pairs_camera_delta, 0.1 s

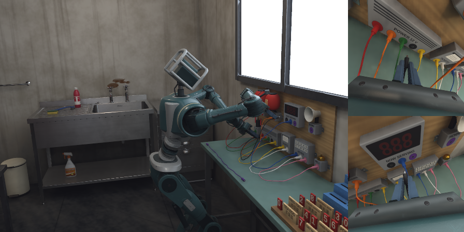R 582 3 1856, 79 60 13, 0 20 -98, 11. L 545 134 2119, 81 58 8, 21 -16 -96, 12. Base. Camera 717, -4 -98 -22

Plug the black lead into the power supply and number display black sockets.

R: position x=+31 y=+11 z=+35 rotation rx=-0.3 ry=-7.8 rz=-1.9 grip=-11 | L: position x=+41 y=+19 z=-7 rotation rx=-0.8 ry=+2.4 rz=-0.9 grip=-12 | base forward=+0 left=+0 turn_left=+0.0
